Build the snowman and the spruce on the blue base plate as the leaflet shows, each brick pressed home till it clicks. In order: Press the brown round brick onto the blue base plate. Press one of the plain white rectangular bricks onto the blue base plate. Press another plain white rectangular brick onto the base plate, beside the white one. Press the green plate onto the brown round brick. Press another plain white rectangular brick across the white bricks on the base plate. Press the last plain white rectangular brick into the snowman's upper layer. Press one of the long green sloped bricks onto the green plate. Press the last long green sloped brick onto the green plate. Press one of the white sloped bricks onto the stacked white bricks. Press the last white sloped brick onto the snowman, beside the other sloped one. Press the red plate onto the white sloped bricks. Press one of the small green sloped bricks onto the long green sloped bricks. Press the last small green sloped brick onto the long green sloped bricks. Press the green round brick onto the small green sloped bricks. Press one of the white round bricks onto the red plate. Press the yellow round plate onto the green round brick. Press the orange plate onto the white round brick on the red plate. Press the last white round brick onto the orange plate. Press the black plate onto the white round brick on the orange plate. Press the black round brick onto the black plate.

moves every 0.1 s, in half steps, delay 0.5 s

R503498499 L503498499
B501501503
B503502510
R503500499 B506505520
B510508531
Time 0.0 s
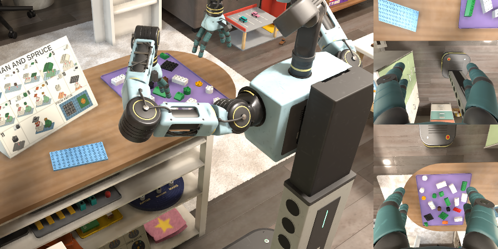C539 R534733648500600500419500442112t519434631i519566631m481566631r481434631e611679646 L480738573500600500581500558112t519566631i519434631m481434631r481566631e480700498

B513510540
B515512549
B517515557
B520517564
B522518570
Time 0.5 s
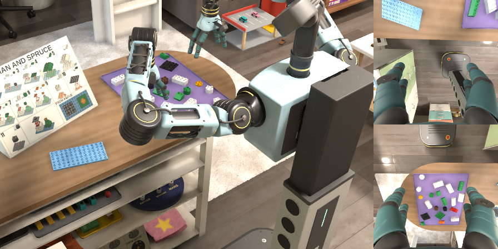C539 R523732645500600500423500436112t519434631i519566631m481566631r481434631e602679647 L475737565500600500577500564112t519566631i519434631m481434631r481566631e480700493

B523520575
B523521579
B524521581
B524521582
B524522581
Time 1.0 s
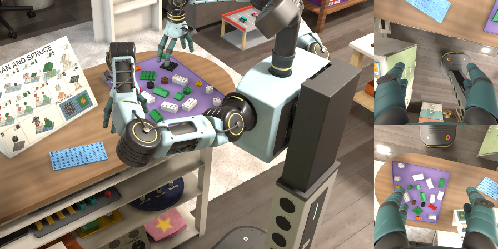C539 R489733627500600500440500420112t519434631i519566631m481566631r481434631e568679648 L460738539500600500560500580112t519566631i519434631m481434631r481566631e482700470

B524521579
B523520575
B522518571
B520517565
B518515559
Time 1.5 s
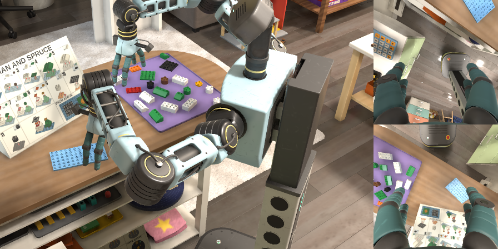C539 R456733596500600500464500407112t519434631i519566631m481566631r481434631e522679636 L452738504500600500536500593112t519566631i519434631m481434631r481566631e493700441

B515513551
B513511542
B510508532
B507505522
B504503512
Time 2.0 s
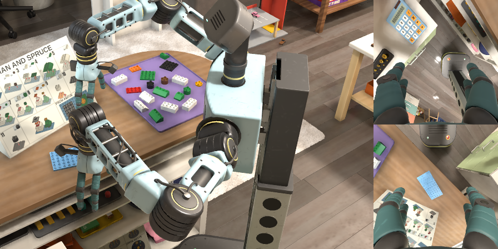C539 R432733558500600500491500400112t519434631i519566631m481566631r481434631e487679616 L453738467500600500510500600112t519566631i519434631m481434631r481566631e508700420

hold
hold
hold
hold
hold
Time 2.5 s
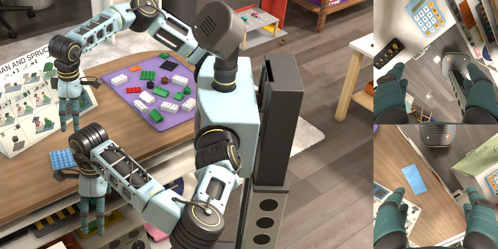C539 R426733544500600500500500400112t519434631i519566631m481566631r481434631e474679605 L456738456500600500501500600112t519566631i519434631m481434631r481566631e516700412

R515502537500496500500t500512500i500488500m500488500r500512500
R530504573500492500500
R545512616500486500500t500511500i500489500m500489500r500511500
R557522640500484500500t500510499i500490499m500490499r500510499
R562534653500482500500t500511500i500490500m500490500r500510500
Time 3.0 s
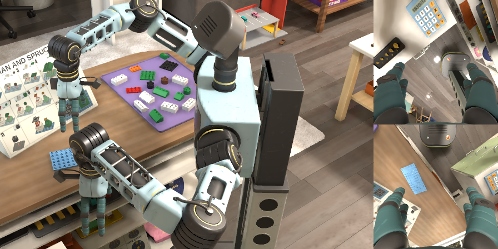C539 R426733544500600500499500400112t519434631i519565631m481565631r481435631e474679604 L456738456500600500501500600112t519566631i519434631m481434631r481566631e516700412

R563544656501480498500t500511500i500489500m500489500r500511500
R564554654501480498500t500512500i500489500m500489500r500511500
R564562654501480498500t500511500i500489500m500489500r500511500
R563568652501482498500t500510500i500489500m500489500r500511500e593564614
R562574649501482498500t500505500i500496500m500496500r500504500
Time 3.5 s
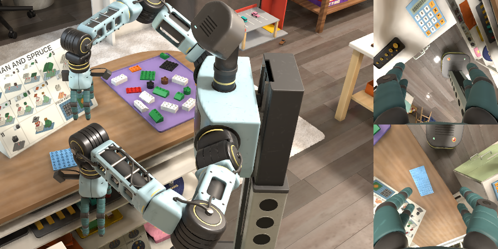C539 R434736564499600500507500400081t519452631i519549631m481549631r481451631e481680625 L456737456500600500501500600112t519566631i519434631m481434631r481566631e516700412

R563578647502482496500t500503500i500495500m500495500r500505500
R561580644503482497500t500503499i500495499m500495499r500505499
R561574644503480499500t500510498i500484497m500484497r500516497
R563566647503480499500t500504499i500494499m500494499r500506499
R565546652503480499500t500498500i500501500m500501500r500499500
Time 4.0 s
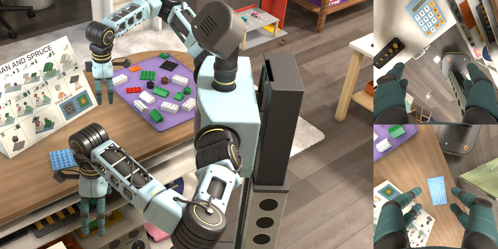C539 R445748594499600499520499402051t519468631i519535631m481535631r481465632e498691650 L456737456500600500501500600112t519566631i519434631m481434631r481566631e516700412

R567526658503480499500t500494501i500506501m500506501r500494501
R567510662503482499500t500496501
R567504662503482499500
R569502663503480497500e592552486
R568502665503480497500e586520486
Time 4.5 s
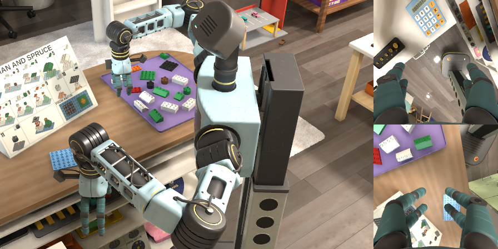C539 R456761622499600499533499405037t519473630i519526630m481526630r481474630e521712664 L456737456500600500501500600112t519566631i519434631m481434631r481566631e516700412

R570504665503480497500e577496486
R570508665505480498500e564486487
R566528659504482500500
R562554649504482500500
R555588633504484500500
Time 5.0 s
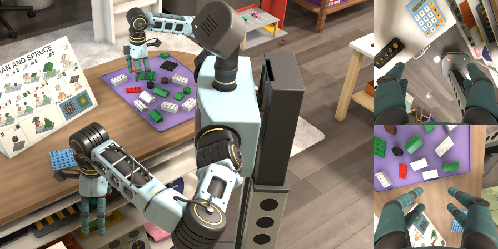C539 R468763653499600498545499411045t519469631i519531631m481531631r481469631e542727663 L456737456500600500501500600112t519566631i519434631m481434631r481566631e516700412

R550612616504486500500e518504494
R540620592504488500500e508506497
R532616569e498510499
R522596546
R515574528
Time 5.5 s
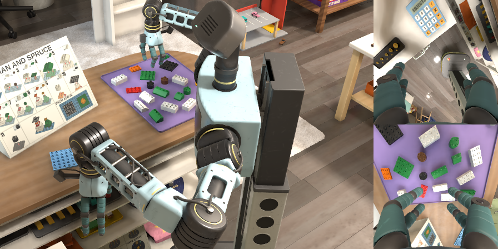C539 R481772685500600498556499417046t519469631i519531631m481531631r481469631e552725660 L456737456500600500501500600112t519566631i519434631m481434631r481566631e516700412

R510548513502498501500
R507528505
hold
hold
hold
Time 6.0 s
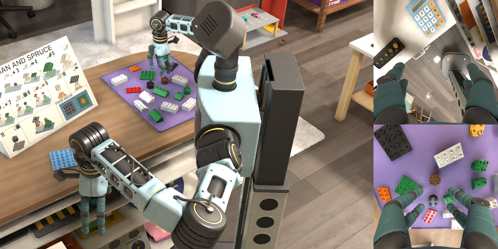C539 R485791696500600499560499420046t519469631i519531631m481531631r481469631e552726660 L456737456500600500501500600112t519566631i519434631m481434631r481566631e516700412

hold
hold
hold
hold
R503498499
hold
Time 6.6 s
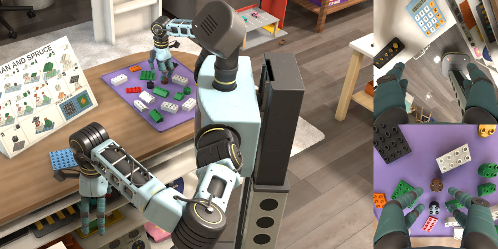C539 R486794697500600500560500420046t519469631i519531631m481531631r481469631e552726660 L456737456500600500501500600112t519566631i519434631m481434631r481566631e516700412

hold
R502506494
R501512492
R500514494
R500510496
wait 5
R503500499
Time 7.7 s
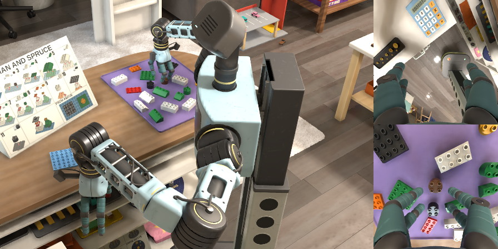C539 R486796696500600500561500420046t519469631i519531631m481531631r481469631e552726660 L456737456500600500501500600112t519566631i519434631m481434631r481566631e516700412

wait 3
R501514498
R501530498t500507498i500490498m500490498r500510498
R501536498t500503500i500497500m500497500r500503500
R501532498t500510498i500486497m500486497r500515497
R503520499t500499501i500502501m500502501r500498501
hold
Rt500495501i500507501
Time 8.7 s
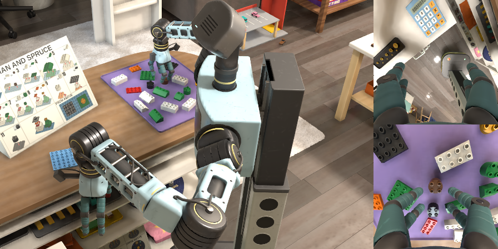C539 R486798696500600500560500420045t519469631i519531631m481531631r481469631e551726661 L456737456500600500501500600112t519566631i519434631m481434631r481566631e516700412

Ri500504501
Rt500499500i500501500
hold
Rt500506500i500494500m500494500r500506500
Rt500512500i500488500m500488500r500512500
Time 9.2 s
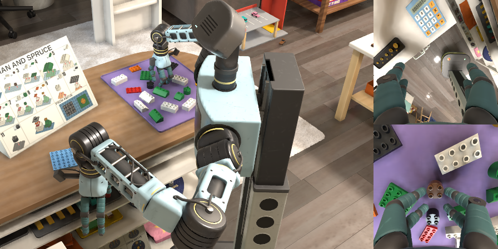C539 R486803696500600500560500420038t519473631i519527631m481526631r481474631e550726661 L456737456500600500501500600112t519566631i519434631m481434631r481566631e516700412

Rt500512500i500488500m500488500r500512500
Rt500503499i500495499m500495499r500505499
Rt500512494i500479491m500483492r500517492
Rt500523489i500464480m500470482r500530482
R502494501t500528485i500458473m500465476r500535476
R500470500t500527486i500459474m500476483r500524483e508506497
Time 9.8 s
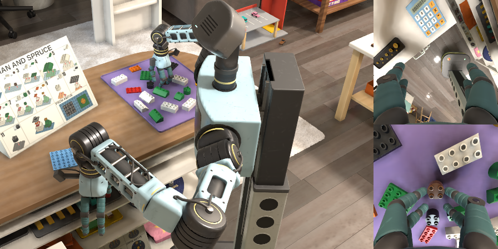C539 R486803696500600500560500420027t519479632i519523632m481517631r481483631e550726661 L456737456500600500501500600112t519566631i519434631m481434631r481566631e516700412

R499446493500498500500t500529486i500457473m500475483r500525483
R486440466500490500500
R471448434500480500500
R452464396500468500500e497496501
R439474369500460500500e485498505
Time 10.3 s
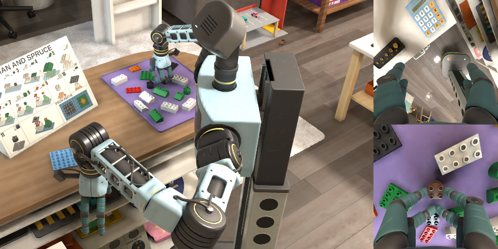C539 R486801696500600500561500420024t519480629i519521631m481505625r481495625e550726661 L456737456500600500501500600112t519566631i519434631m481434631r481566631e516700412

R431484353500454500500
R428490345500452500500
R428494340498450499500
R428496340497450501500
R428498340497450501500
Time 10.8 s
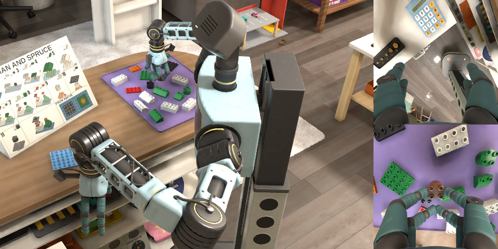C539 R478793680500600501573500432024t519480629i519521631m481505625r481495625e551726661 L456737456500600500501500600112t519566631i519434631m481434631r481566631e516700412

R428500338497452501500
R428500338497452501500
R428500338496452498500
R428500338498450499500e351460473
R428500338497450501500e343456457
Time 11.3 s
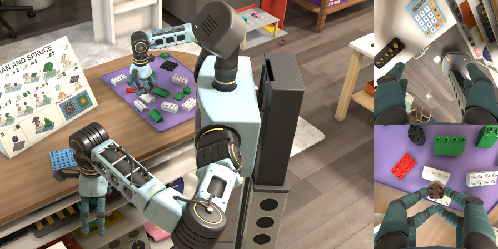C539 R465792653500600501590501456024t519480629i519521631m481505625r481495625e539721664 L456737456500600500501500600112t519566631i519434631m481434631r481566631e516700412

R428500338497450501500e346458443
R428500340497450501500
R427502342497452501500
R429508343497452501500
R435514354497456501500
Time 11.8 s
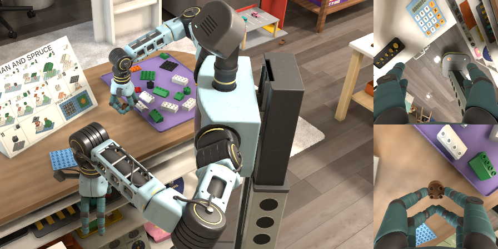C539 R449792619500600501600500491024t519480629i519521631m481505625r481495625e511714661 L456737456500600500501500600112t519566631i519434631m481434631r481566631e516700412

R445518371497460501500
R458520398497470501500
R470520427497478503500
R482518456
R490514476
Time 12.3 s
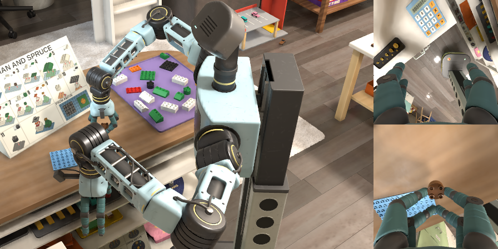C539 R436793593501600501598499519024t519480629i519521631m481505625r481495625e484710645 L456737456500600500501500600112t519566631i519434631m481434631r481566631e516700412

hold
hold
hold
hold
hold
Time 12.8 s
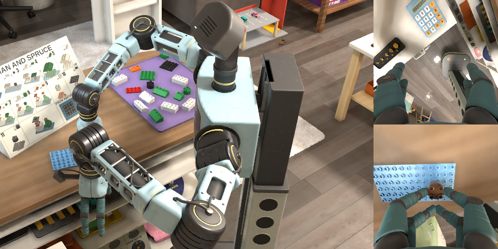C539 R429797578501600500594500533024t519480629i519521631m481505625r481495625e474713634 L456738456500600500501500600112t519566631i519434631m481434631r481566631e516700412

Rt500528487i500457471
R503500503
hold
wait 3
R502510501503498497500
R502520501504498495500
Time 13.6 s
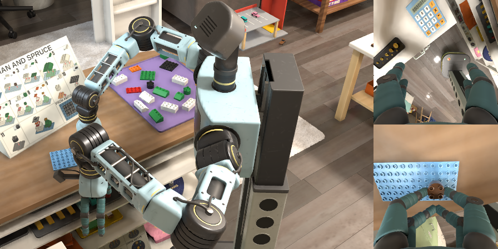C539 R429797578500600500594500534024t519480630i519521631m481505625r481495625e474713634 L456738456500600500501500600112t519566631i519434631m481434631r481566631e516700412

R502522501
R502518501502500496500
hold
R501504503
hold
hold
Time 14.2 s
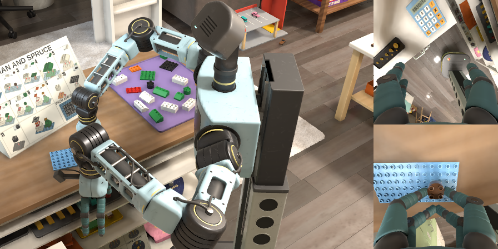C539 R429800578502600501594498534024t519480630i519521631m481505625r481495625e473714632 L456738456500600500501500600112t519566631i519434631m481434631r481566631e516700412

R502500501
hold
R502500501
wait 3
R503500503
hold
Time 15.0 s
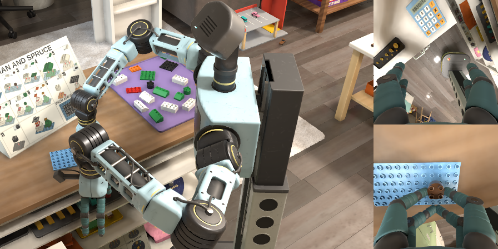C539 R429801579503600501594497534024t519480630i519521631m481505625r481495625e473715632 L456738456500600500501500600112t519566631i519434631m481434631r481566631e516700412

R503502503
R504504502e499496497
R504508502
R502510501
R502514501t500527488
R502520501
R502524501
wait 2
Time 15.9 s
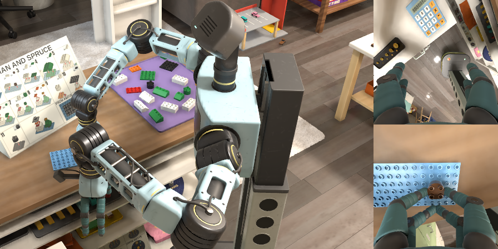C539 R430802579503600501594497534024t519480630i519521631m481505625r481495625e473715631 L456737456500600500501500600112t519566631i519434631m481434631r481566631e516700412

R501510503t500529486i500457473
R503504503
hold
R504502502
hold
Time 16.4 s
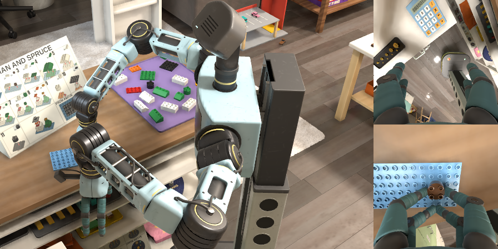C539 R430803579502600502594497534024t519480629i519521630m481505625r481495625e472715631 L456737456500600500501500600112t519566631i519434631m481434631r481566631e516700412

hold
R502500501500500500500
hold
hold
hold
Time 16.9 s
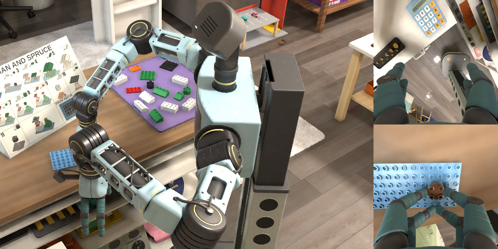C539 R430803579503600502594497534024t519480629i519521630m481505625r481495625e472715631 L456738456500600500501500600112t519566631i519434631m481434631r481566631e516700412

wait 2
Rm500476483r500524483
Rm500476482r500524482
Rt500527487i500459475m500478483r500522483
Rt500514495i500478491m500490493r500510493
Rt500499500i500501500m500504500r500496500
Rt500498500i500502500m500506500r500494500
Rt500496500i500504500m500508501r500492501
Rt500493500i500506500m500515503r500485503
Rt500491501i500507500m500516504r500484504
R502498501t500491501i500503500m500514504r500486504
Rt500496501m500509503r500491503
Rt500502501m500505502r500494502
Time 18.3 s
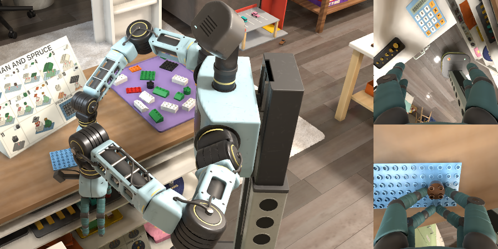C539 R430803579503600502594497534029t519478630i519523631m481509625r481491625e472715631 L456738456500600500501500600112t519566631i519434631m481434631r481566631e516700412

Rm500503501
hold
hold
R502496501t500499499i500501500m500502500r500498500
R502474501t500497499i500502500m500503500r500498500
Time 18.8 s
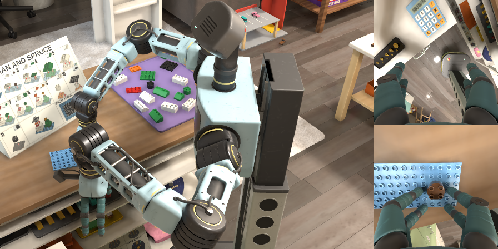C539 R430803579503600502594497534044t519468631i519529631m481526630r481474630e472715631 L456737456500600500501500600112t519566631i519434631m481434631r481566631e516700412

R507450505498498499500t500497500
R522438524498492499500i500502500
R546440551498484499500
R573452580500476500500
R594462602500470500500
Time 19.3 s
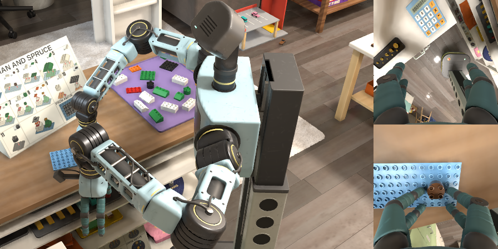C539 R430802579503600502594497534042t519470631i519529631m481529631r481470631e473715631 L456738456500600500501500600112t519566631i519434631m481434631r481566631e516700412

R606474615500464500500
R613484620500462500500
R616492622498460499500
R616498622498460499500
R618500622500460500500
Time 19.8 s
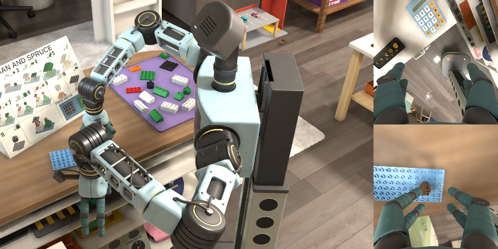C539 R438792589502600502590498544046t519468631i519531631m481531631r481470631e483710644 L456738456500600500501500600112t519566631i519434631m481434631r481566631e516700412

R618500622500460500500
R618502622501460498500
R618504622501460498500
R617508624501460498500
R616514622501462498500
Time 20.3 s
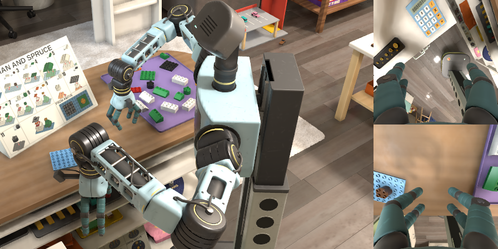C539 R462789615500600500574500568046t519468631i519531631m481531631r481470631e514715662 L456737456500600500501500600112t519566631i519434631m481434631r481566631e516700412

R607522613501466498500e650512441
R595526600503470499500e614502443
R574528578503476499500e579502455
R553528554503482499500e549494470
R533522531e524496484
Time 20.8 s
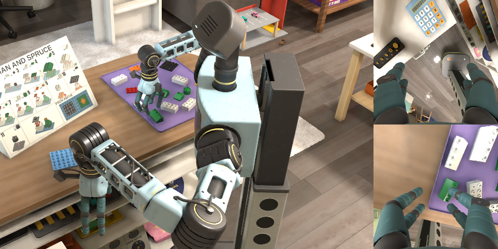C539 R484791638499600499553501585046t519468631i519531631m481531631r481470631e554724660 L456737456500600500501500600112t519566631i519434631m481434631r481566631e516700412

R517516516e509498493
hold
hold
hold
R502500501
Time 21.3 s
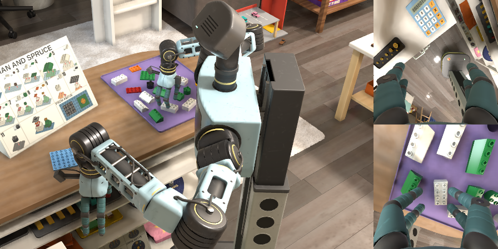C539 R495796651499600500541500591046t519468631i519531631m481531631r481470631e570724652 L456737456500600500501500600112t519566631i519434631m481434631r481566631e516700412

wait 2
R502516501t500503500i500495500m500496500r500505500
R504532502t500513497i500482496m500482496r500518496
R504538502t500506499i500492499m500492499r500508499
R504532502t500515496i500479494m500479494r500520494
R503520499t500495502i500508502m500508502r500492502
Ri500510503r500489503
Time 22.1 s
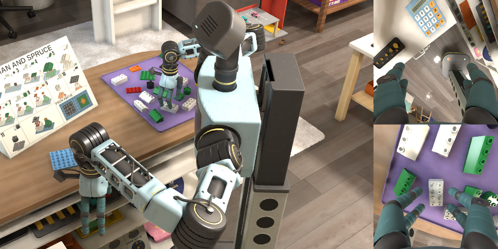C539 R496797652500600500541500591045t519469631i519530631m481531631r481470631e570724652 L456737456500600500501500600112t519566631i519434631m481434631r481566631e516700412

Rt500491502i500512503m500512503r500487503
Ri500509502m500508502r500491502
Rt500499500i500502500m500502500r500498500
Rm500499500r500501500
Ri500498499r500502499
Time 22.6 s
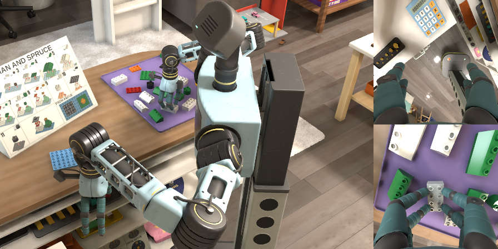C539 R496801652500600500541500591027t519477630i519521629m481521629r481480629e569724653 L456737456500600500501500600112t519566631i519434631m481434631r481566631e516700412

hold
Rt500512500i500488500m500488500r500512500
Ri500488500m500487500r500512500
Rt500512500i500488500m500488500r500512500
Rt500506498i500491497m500491497r500508497
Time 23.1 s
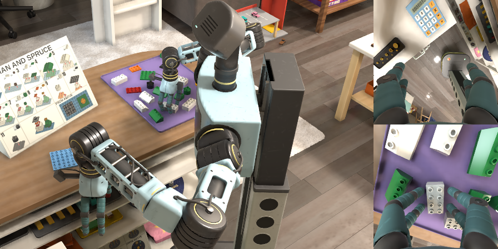C539 R496803652500600500541500591042t519471631i519529632m481529631r481470631e569724653 L456737456500600500501500600112t519566631i519434631m481434631r481566631e516700412

Rt500517492i500473488m500474488r500525489
Rt500527485i500459475m500460475r500539477
R502484501t500529484i500457473m500458472r500541474
R502456501i500458473e510502491
R488440488500496500500m500459473e501504498
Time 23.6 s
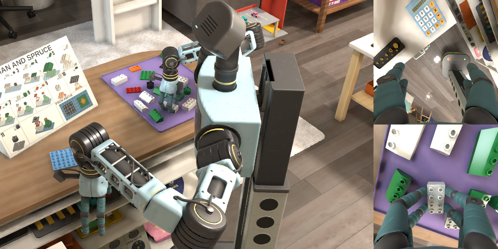C539 R496803652500600500541500591027t519479632i519523632m481522633r481478632e569724653 L456737456500600500501500600112t519566631i519434631m481434631r481566631e516700412

R461442469500490500500r500540475e471502518
R432454446500482500500t500527486e429502540
R402466423500476500500e388498557
R384476409500472500500
R377484399500470500500
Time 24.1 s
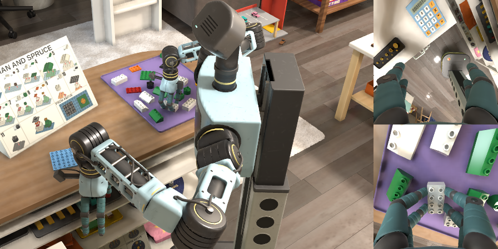C539 R496799652500600500541500591024t519481630i519521631m481520631r481480631e570724652 L456737456500600500501500600112t519566631i519434631m481434631r481566631e516700412

R374490396500468500500
R372496395497468501500
R370498395497468501500
R371498393499468502500
R369498392499470502500e314460451
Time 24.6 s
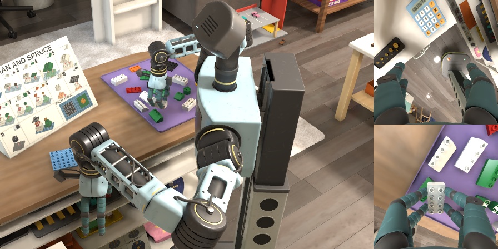C539 R480792640500600500528500596024t519480630i519521631m481520631r481480631e549723662 L456737456500600500501500600112t519566631i519434631m481434631r481566631e516700412

R371498393499468502500e328466435
R369498392498468504500e344472422
R369498392498468504500e356480408
R371500393498468504500
R369500394498468504500
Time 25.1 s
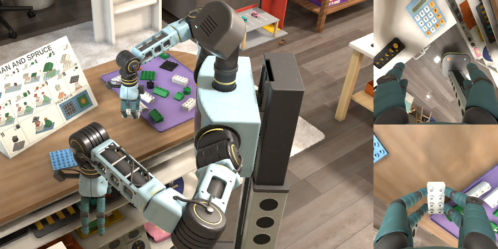C539 R453791618501600501505499600024t519480630i519521631m481520631r481480631e511715661 L456737456500600500501500600112t519566631i519434631m481434631r481566631e516700412

R372504395497470503500
R377510399497470503500
R390514409498474504500
R408518423498478504500
R434522445498484504500
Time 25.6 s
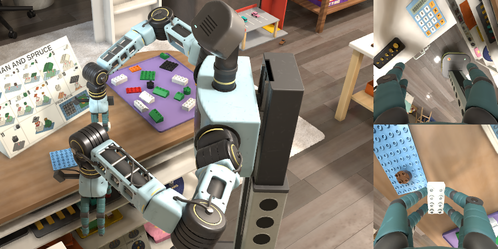C539 R430791599501600501486499599024t519480630i519521631m481520631r481480631e482711643 L456738456500600500501500600112t519566631i519434631m481434631r481566631e516700412

R461526469498490504500
R483524489
hold
hold
hold
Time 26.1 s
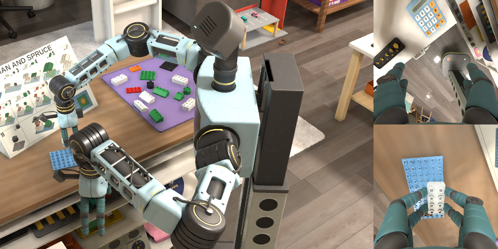C539 R406794580502600500468500595024t519480630i519521631m481520631r481480631e467717621 L456738456500600500501500600112t519566631i519434631m481434631r481566631e516700412

hold
hold
R502510501503498503500
R504520502505494504500
R504522502
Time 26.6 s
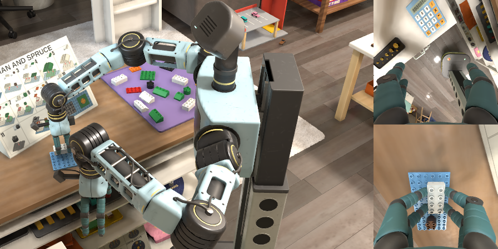C539 R404797579500600500466500594024t519480630i519521631m481520631r481480631e466719617 L456737456500600500501500600112t519566631i519434631m481434631r481566631e516700412

R502518501
R502510501
R502506501500500500500t500527487m500458472
hold
hold
hold
